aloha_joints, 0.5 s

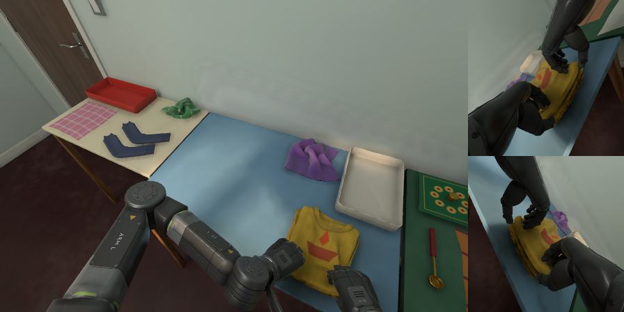R joints 79 59 -91 140 32 -64 60, 395 -136 68, 18 -1 -98, 85 51 15, 25, tips 15 27 125, 21 67 125, 4 67 125, -12 67 122, -28 69 109. L joints 78 27 -90 131 28 -84 72, 394 -9 68, 19 0 -98, -85 50 -16, 24, tips 15 -27 124, 21 -67 125, 4 -67 125, -13 -67 122, -28 -69 110. Torso joints 241. Base. Camera 184 6 725, 57 34 -74, 46 -89 -5
[1.370, 0.478, -1.577, 2.278, 0.488, -1.461, 1.254, 0.25, 0.015, -0.027, 0.124, 0.021, -0.067, 0.125, 0.004, -0.067, 0.125, -0.013, -0.067, 0.122, -0.028, -0.069, 0.110, 1.384, 1.037, -1.586, 2.446, 0.554, -1.123, 1.045, 0.26, 0.015, 0.027, 0.125, 0.021, 0.067, 0.125, 0.004, 0.067, 0.125, -0.012, 0.067, 0.122, -0.028, 0.069, 0.109, 0.241, 0.000, 0.000, 0.000]

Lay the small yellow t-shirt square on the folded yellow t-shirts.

[1.380, 0.480, -1.528, 2.271, 0.636, -1.461, 1.240, 0.26, 0.015, -0.027, 0.124, 0.021, -0.067, 0.126, 0.004, -0.066, 0.125, -0.012, -0.066, 0.122, -0.027, -0.069, 0.110, 1.429, 1.031, -1.568, 2.434, 0.735, -1.142, 1.008, 0.25, 0.015, 0.027, 0.124, 0.021, 0.067, 0.125, 0.004, 0.066, 0.125, -0.012, 0.067, 0.122, -0.028, 0.069, 0.110, 0.241, 0.000, 0.000, 0.000]
